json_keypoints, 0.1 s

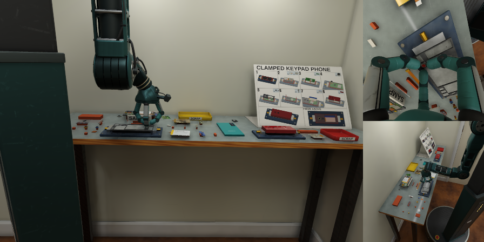R 302 192 25, 0 0 -100, -98 18 0, 15, tips 0 -16 136, 14 8 137, -13 8 136. Base. Camera -186 -543 296, 65 71 -28, 75 -67 3
{"arm": {"points": [302.4, 192.7, 144.6, 319.5, 189.2, 24.6, 285.3, 195.7, 24.6], "thumb": [0.0, -15.7, 136.0], "index": [13.8, 8.0, 136.5], "middle": [-13.4, 7.7, 136.1]}, "base": [0.0, 0.0, 0.000]}

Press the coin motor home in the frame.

{"arm": {"points": [302.4, 192.7, 149.5, 315.8, 190.0, 29.5, 289.1, 195.0, 29.5], "thumb": [0.0, -10.7, 136.0], "index": [9.8, 5.0, 136.5], "middle": [-9.4, 5.7, 136.1]}, "base": [-0.2, 0.0, 0.000]}
